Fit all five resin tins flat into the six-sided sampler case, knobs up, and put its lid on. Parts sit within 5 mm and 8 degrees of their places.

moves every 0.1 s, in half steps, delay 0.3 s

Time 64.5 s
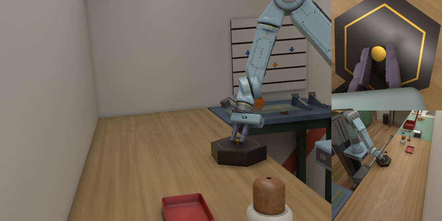C511 R553585530462579453422500563022e607471559

hold
R497500501
R499498502
R501490503
R503476506
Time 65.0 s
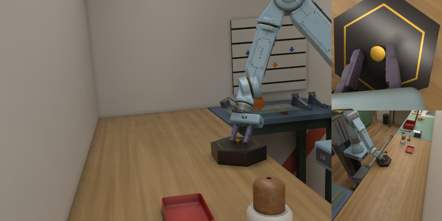C511 R552585531462579453422500563039e607471559

R505454512
R507436520
R508426521
R508426518
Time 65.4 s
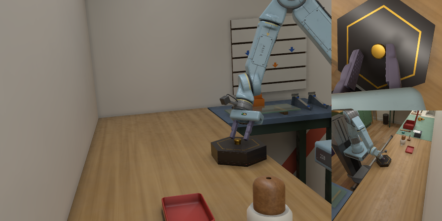C511 R553581532462579453422500563039e609470558

R508432514
R509440512
R507458509
R501474505
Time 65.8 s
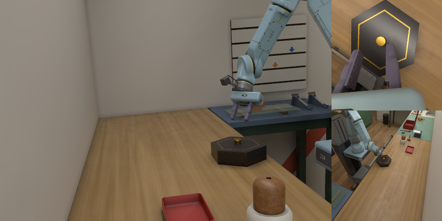C511 R554565536461579453422500563039e621461551

R501488503
hold
hold
hold
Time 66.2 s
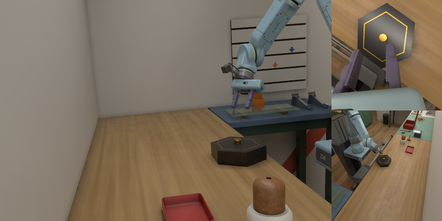C511 R555557538461579453422500563039e628457546

hold
hold
hold
hold
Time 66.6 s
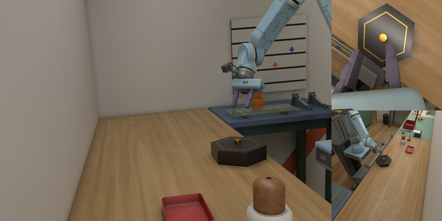C511 R555557538461579453422500563039e629457546

hold
hold
hold
hold
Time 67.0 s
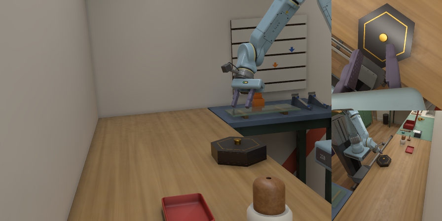C511 R555557538461579453422500563039e629457546

done
